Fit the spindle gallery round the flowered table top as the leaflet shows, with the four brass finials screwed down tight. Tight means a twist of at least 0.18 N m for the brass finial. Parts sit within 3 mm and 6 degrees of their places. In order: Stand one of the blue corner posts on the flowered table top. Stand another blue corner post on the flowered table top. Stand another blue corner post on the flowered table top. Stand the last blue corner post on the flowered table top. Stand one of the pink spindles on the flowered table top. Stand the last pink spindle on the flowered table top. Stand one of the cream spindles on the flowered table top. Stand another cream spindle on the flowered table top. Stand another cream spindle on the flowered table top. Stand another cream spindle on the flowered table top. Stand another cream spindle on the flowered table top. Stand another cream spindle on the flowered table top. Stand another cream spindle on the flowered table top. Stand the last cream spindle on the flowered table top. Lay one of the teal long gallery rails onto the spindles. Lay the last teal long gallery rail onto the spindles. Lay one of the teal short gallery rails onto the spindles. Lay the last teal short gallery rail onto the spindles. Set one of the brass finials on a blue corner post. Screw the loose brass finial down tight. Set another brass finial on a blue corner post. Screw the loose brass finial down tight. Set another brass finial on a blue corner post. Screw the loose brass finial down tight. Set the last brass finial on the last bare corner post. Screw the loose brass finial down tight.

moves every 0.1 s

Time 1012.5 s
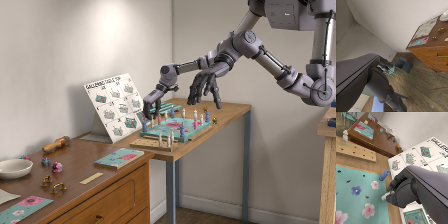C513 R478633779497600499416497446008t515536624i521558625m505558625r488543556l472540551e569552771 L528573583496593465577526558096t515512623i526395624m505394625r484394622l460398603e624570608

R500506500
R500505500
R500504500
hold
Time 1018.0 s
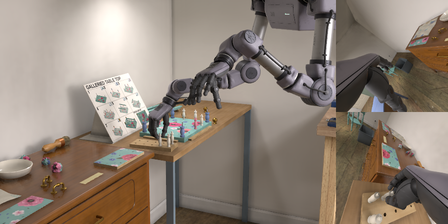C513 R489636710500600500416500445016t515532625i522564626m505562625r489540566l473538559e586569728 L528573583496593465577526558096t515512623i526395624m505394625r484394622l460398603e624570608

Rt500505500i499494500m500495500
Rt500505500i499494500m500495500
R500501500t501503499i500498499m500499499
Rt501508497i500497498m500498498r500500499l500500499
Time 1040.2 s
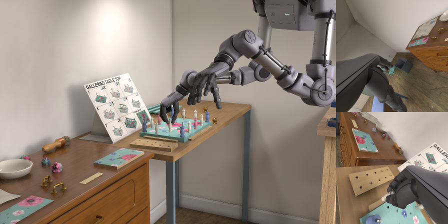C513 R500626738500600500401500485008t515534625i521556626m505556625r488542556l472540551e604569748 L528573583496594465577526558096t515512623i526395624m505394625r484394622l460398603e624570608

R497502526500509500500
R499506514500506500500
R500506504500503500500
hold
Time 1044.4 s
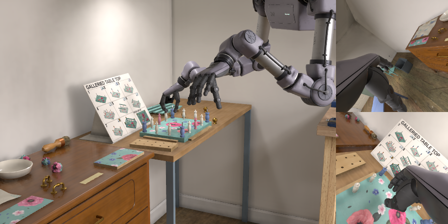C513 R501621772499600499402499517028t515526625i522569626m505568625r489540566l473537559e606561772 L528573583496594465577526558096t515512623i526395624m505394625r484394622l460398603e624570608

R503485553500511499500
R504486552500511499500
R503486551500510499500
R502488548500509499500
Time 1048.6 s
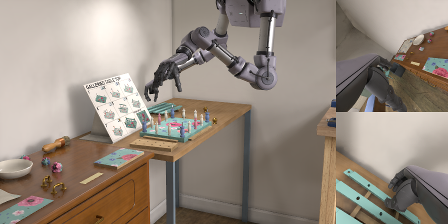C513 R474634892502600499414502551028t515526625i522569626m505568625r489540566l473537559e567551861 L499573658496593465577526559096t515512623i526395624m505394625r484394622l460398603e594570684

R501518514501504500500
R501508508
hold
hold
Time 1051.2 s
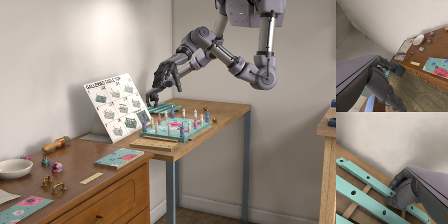C513 R474645895502600499415502553015t514532624i522561626m505562625r489540564l473537557e558556853 L499573658496593465577526559096t515512623i526395624m505394625r484394622l460398603e594570684

Rt504531487r500500497l500500498
Rl500500498
Rr500500497l500500498
hold
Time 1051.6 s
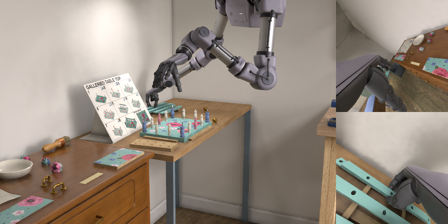C513 R474645895502600499415502553014t514532624i522561626m505562625r489540560l473537554e558556853 L499573658496593465577526559096t515512623i526395624m505394625r484394622l460398603e594570684

Rr500501497l500501498
hold
Rt506531487l500499501
Rr500500499
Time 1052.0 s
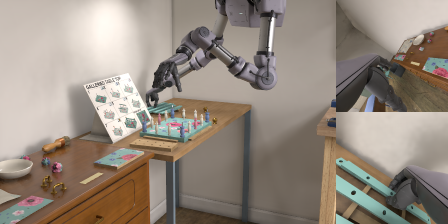C513 R474645895502600499415502553014t514532624i522561626m505562625r488541558l473538553e558556853 L499573658496593465577526559096t515512623i526395624m505394625r484394622l460398603e594570684

hold
Rl500499500
hold
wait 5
R499490500
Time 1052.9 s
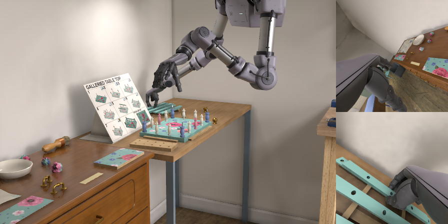C513 R474645895502600499415502553014t515532624i522561626m505561625r488541557l473536554e558556853 L499573658496593465577526559096t515512623i526395624m505394625r484394622l460398603e594570684

R501480498500501500500
R509472488
R519470475500501500500
R526472465500501500500
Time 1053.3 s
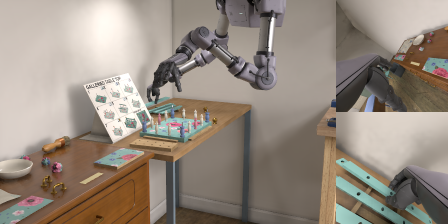C513 R477635890501600500416501554014t515532624i522561626m505561625r488541557l473536554e570552861 L499573658496593465577526559096t515512623i526395624m505394625r484394622l460398603e594570684

R528475462499501500500
R529476460499501500500
R530477459499501500500
R530478458
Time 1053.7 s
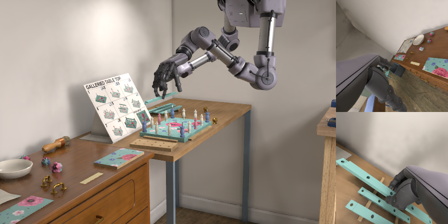C513 R489625874501600500417501555014t515532624i522561626m505561625r488541557l473536554e586546866 L499573658496593465577526559096t515512623i526395624m505394625r484394622l460398603e594570684

R529478459499501499500
R529478460
R529478460499501499500
R530480459499501500500
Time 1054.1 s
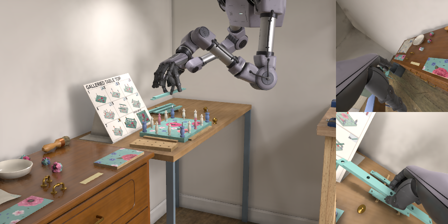C513 R501615858501600499417501556014t515532624i522561626m505561625r488541557l473536554e597544865 L499573658496593465577526559096t515512623i526395624m505394625r484394622l460398603e594570684

R528483461
R523490468500501499500
R516496477500501499500
R508500488
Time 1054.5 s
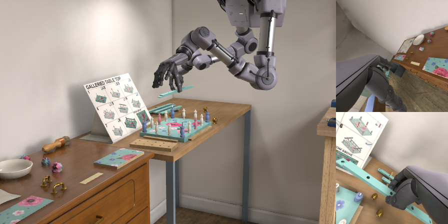C513 R510611844501600499418501558014t515532624i522561626m505561625r488541557l473536554e608549853 L499573658496593465577526559096t515512623i526395624m505394625r484394622l460398603e594570684

hold
hold
hold
B500501500
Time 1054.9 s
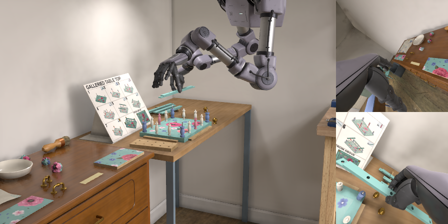C513 R511611843501600499418502558014t515532624i522561626m505561625r488541557l473536554e609550851 L499573658496593465577526559096t515512623i526395624m505394625r484394622l460398603e594570684

B499508504
B497522512
B494537521
B492549527
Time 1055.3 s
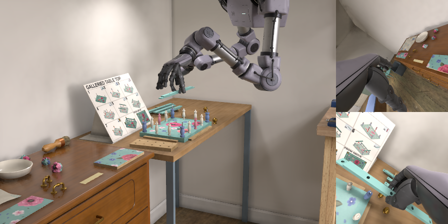C513 R511611837501600499417502556014t515532624i522561626m505561625r488541557l473536554e609549845 L502573652497593465575526561096t515512623i526395624m505394625r484394622l460398603e599570677

B490558532
B490562534
B490560534
B492551529
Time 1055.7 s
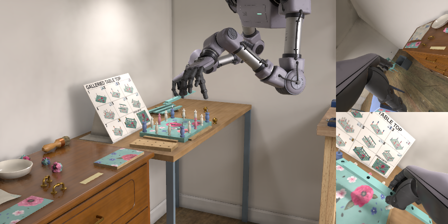C513 R514611802502600499412502547014t515532624i522561626m505561625r488541557l473536554e610550823 L524573617500593464569526568096t515512623i526395624m505394625r484394622l460398603e616570655

B493542524
B496527515
B498512506
hold
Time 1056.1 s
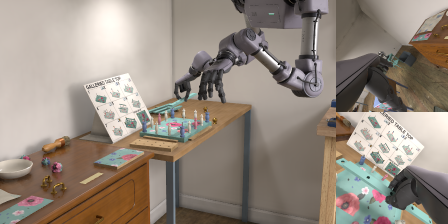C513 R517611786502600499410502543014t515532624i522561626m505561625r488541557l473536554e612550811 L536573602502593464565526571096t515512623i526395624m505394625r484394622l460398603e625570644

hold
hold
hold
hold
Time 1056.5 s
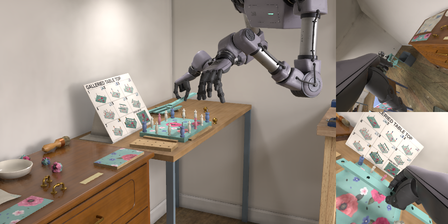C513 R516611788502600499410502543014t515532624i522561626m505561625r488541557l473536554e612550812 L535573603502593464566526571096t515512623i526395624m505394625r484394622l460398603e625570645

R506504494
R513509487
R522516477
R527520473500501500500
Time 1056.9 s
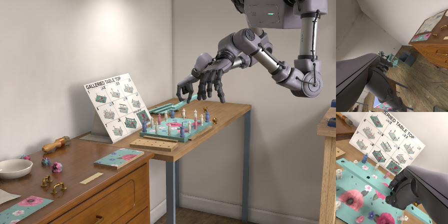C513 R521614783502600499410502543014t515532624i522561626m505561625r488541557l473536554e618553802 L536573603502593464565526571096t515512623i526395624m505394625r484394622l460398603e625570645

R527522473
R524521477
R516517484
R510513490500501500500
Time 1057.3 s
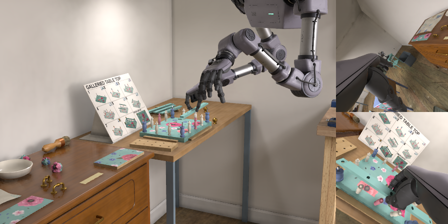C513 R531622773502600500410502544014t515532624i522561626m505561625r488541557l473536554e629556783 L536573603502593464566526571096t515512623i526395624m505394625r484394622l460398603e625570645

R504508496
hold
hold
hold
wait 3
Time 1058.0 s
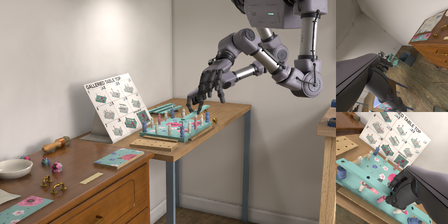C513 R532624772502600500410502544014t515532624i522561626m505561625r488541557l473536554e630556781 L536573603502593464566526571096t515512623i526395624m505394625r484394622l460398603e625570645

R500500501
hold
hold
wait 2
R500500500499500501500
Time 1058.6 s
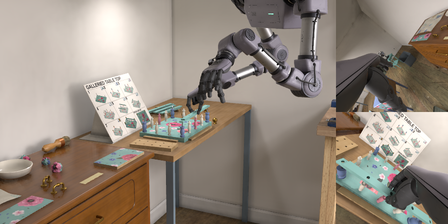C513 R532625772502600500410502544014t515532624i522561626m505561625r488541557l473536554e630556781 L536573603502593464566526571096t515512623i526395624m505394625r484394622l460398603e625570645

R500501500498499502500
R501502500499499503500
R501503500499499503500
R501504499
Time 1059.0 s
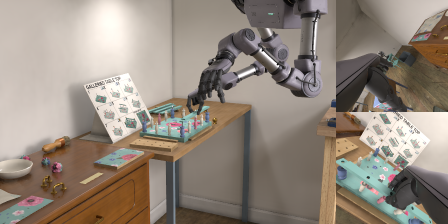C513 R532625772499600498410499544014t515532624i522561626m505561625r488541557l473536554e631555782 L536573603502593464566526571096t515512623i526395624m505394625r484394622l460398603e625570645

R500506500
R500506500
R500506500
R500505500
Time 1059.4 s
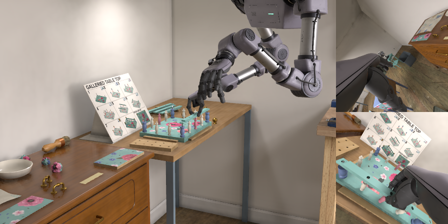C513 R532628772498600497410499543014t515532624i522561626m505561625r488541557l473536554e630555782 L536573603502593464566526571096t515512623i526395624m505394625r484394622l460398603e625570645

R500506500
R500506500
R500505500
R500505500
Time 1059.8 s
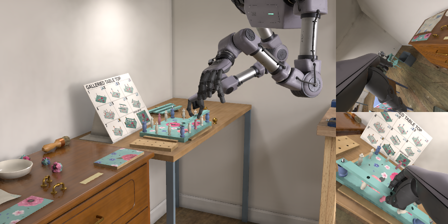C513 R532630772498600497410499543014t515532624i522561626m505561625r488541557l473536554e630555782 L536573603502593464566526571096t515512623i526395624m505394625r484394622l460398603e625570645

R500505500
hold
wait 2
Rt503524491i499486495m500490495
Rt501508498i500495499m500496499
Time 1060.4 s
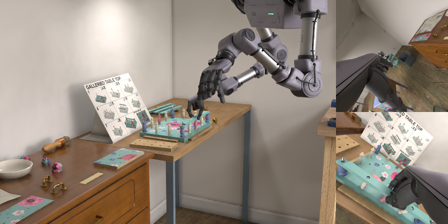C513 R532631772498600497410499543015t515532624i522562626m505561625r488541557l473536554e629556782 L536573603502593464565526571096t515512623i526395624m505394625r484394622l460398603e625570645

Rt500499500i500501500m500501500
hold
Ri500501500m500501500
Rt500500499i500501500m500501500
Rt500498500i500503500m500503500
Rt500494500i501507499m500507500r500499503l500500502
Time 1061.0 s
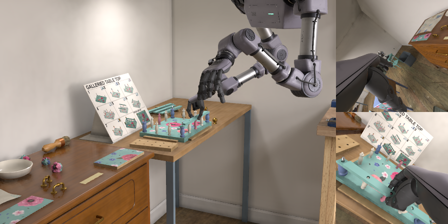C513 R532631772498600497410499543020t515529624i522564626m505564625r488541557l473536554e630556782 L536573603502593464566526571096t515512623i526395624m505394625r484394622l460398603e625570645

Ri501505499m500506500r500499505l500501503
Rt500497500m500503500r500499506l500501504
R500498500i500499500m500499500r500500505l500501503
R499490502i500499500r500500504
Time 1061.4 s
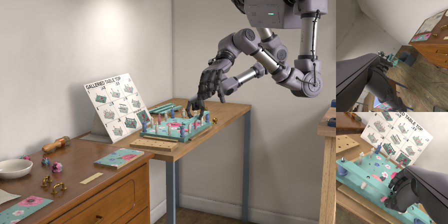C513 R532631772498600497410499543030t515525624i522569625m505569625r489540563l473537558e630556782 L536573603502593464566526571096t515512623i526395624m505394625r484394622l460398603e625570645

R496481506
R488475518500501499500
R481475530501502499500
R474482541501502499500
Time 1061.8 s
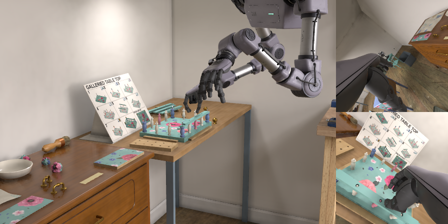C513 R528622779498600498410500544029t515525624i522568625m505568625r489540565l473537559e626554793 L536573603502593464566526571096t515512623i526395624m505394625r484394622l460398603e625570645

R471492546501502499500
R470499548500502499500
R469501548500502500500
R469502548501502500500
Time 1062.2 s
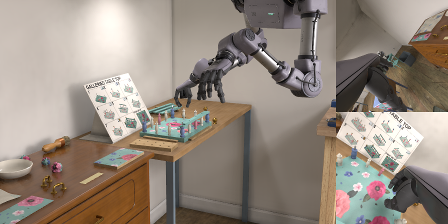C513 R516621798499600497412501547029t515525624i522568625m505568625r489540566l473537559e609545818 L536573603502593465566526571096t515512623i526395624m505394625r484394622l460398603e625570645

R469502548501502500500
R470502547501502500500
R471502548501502499500
R470502548
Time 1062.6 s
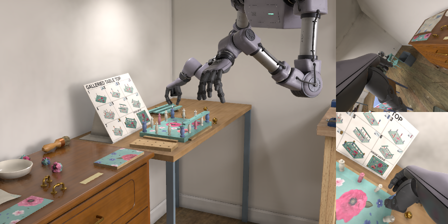C513 R504622817500600498413501549029t515525624i522568625m505568625r489540566l473537559e593535832 L536573603502593465566526571096t515512623i526395624m505394625r484394622l460398603e625570645

R469501548500502500500
R470502547
R470504547501502500500
R471508545
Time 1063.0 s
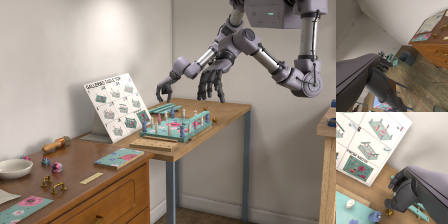C513 R493622834501600498414502551029t515525624i522568625m505568625r489540566l473537559e582531835 L536573603502593464566526571096t515512623i526395624m505394625r484394622l460398603e625570645

R473512542501502500500
R481517531501502500500
R489519517
R497515506501501499500
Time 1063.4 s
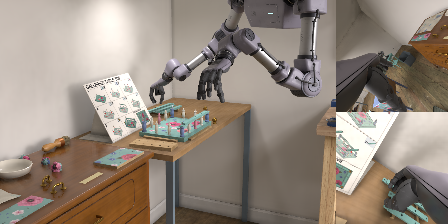C513 R483628850501600498415502553029t515525624i522568625m505568625r489540566l473537559e574539828 L535573603502593464565526571096t515512623i526395624m505394625r484394622l460398603e625570645

hold
hold
R500500499
hold
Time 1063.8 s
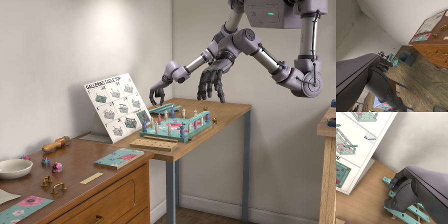C513 R483630851502600499415502553029t515525624i522568625m505568625r489540566l473537559e574541826 L536573603502593464566526571096t515512623i526395624m505394625r484394622l460398603e625570645

hold
hold
R499500499
hold
hold
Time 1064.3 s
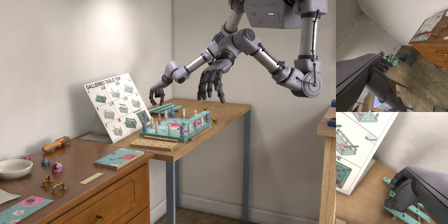C513 R483630850502600499415502553029t515525624i522568625m505568625r489540566l473537559e574542826 L536573603502593464565526571096t515512623i526395624m505394625r484394622l460398603e625570645

hold
B500499500
B497492500
B491479500
B484464500
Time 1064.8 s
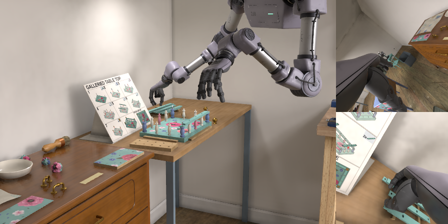C513 R483631851502600499415502553029t515525624i522568625m505568625r489540566l473537559e574542830 L535573604502593464565526571096t515512623i526395624m505394625r484394622l460398603e625570648

B480452500
B477446501
B476445501
B478449501
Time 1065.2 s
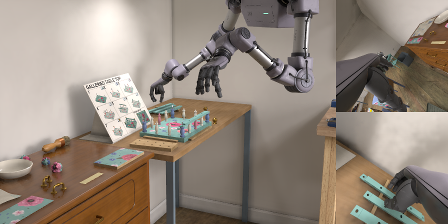C513 R483630876502600499415502553029t515525624i522568625m505568625r489540566l473537559e574542852 L536573629502593465565526571096t515512623i526395624m505394625r484394622l460398603e625570671

B483459500
B488472500
hold
hold
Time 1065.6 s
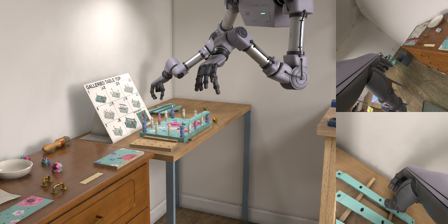C513 R483630891502600499415502553029t515525624i522568625m505568625r489540566l473537559e574542866 L536574643502593465565526571096t515512623i526395624m505394625r484394622l460398603e626570685

hold
hold
hold
hold
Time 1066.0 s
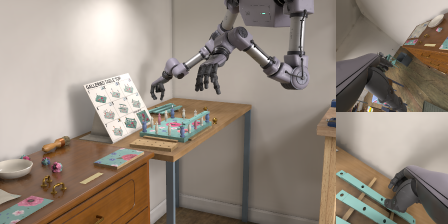C513 R483630889502600499415502553029t515525624i522568625m505568625r489540566l473537559e574542865 L536573642502593464565526571096t515512623i526395624m505394625r484394622l460398603e626570684

hold
R500508500
R501517500
R501520499
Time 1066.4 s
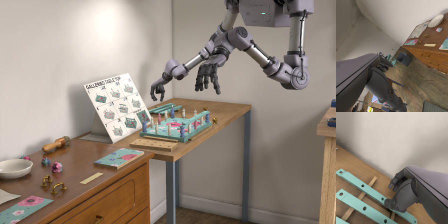C513 R483633889502600499415502553029t515525624i522568625m505568625r489540566l473537559e573544862 L536573642502593464565526571096t515512623i526395624m505394625r484394622l460398603e626570684

R501515500
R500508500
hold
hold
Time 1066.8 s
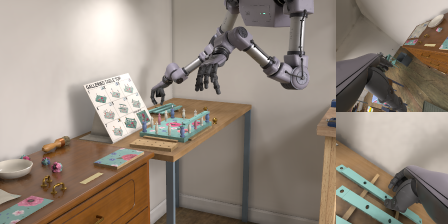C513 R483638889502600499415502553029t515525624i522568625m505568625r489540566l473537559e571547859 L536573642502593464565526571096t515512623i526395624m505394625r484394622l460398603e626570684

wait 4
R501500500
hold
hold
hold
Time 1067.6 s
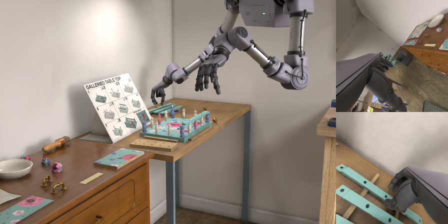C513 R483638889502600499415502553029t515525624i522568625m505568625r489540566l473537559e572547859 L536573642502593464565526571096t515512623i526395624m505394625r484394622l460398603e626570684

R500505500500500501500
R500510500
R500515499
R499515499
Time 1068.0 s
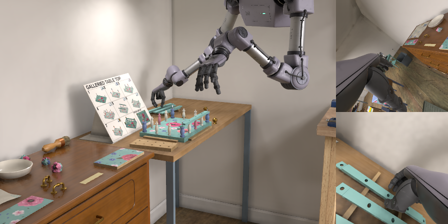C513 R483642889501600499415502553029t515525624i522568625m505568625r489540566l473537559e570550856 L536573642502593464565526571096t515512623i526395624m505394625r484394622l460398603e626570684

R500513499
R500509500
R500505500
hold
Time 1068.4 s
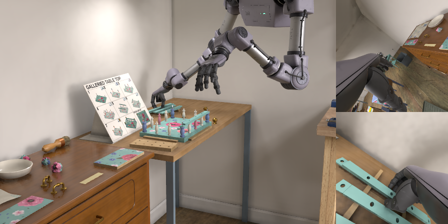C513 R483645889501600499415501553029t515525624i522568625m505568625r489540566l473537559e568552852 L536573642502593464565526571096t515512623i526395624m505394625r484394622l460398603e626570684

hold
hold
R500500501500499500500t500504500i500497500m500497500
Rt500505500i500496500m500496500
Rt500505500i500496500m500496500
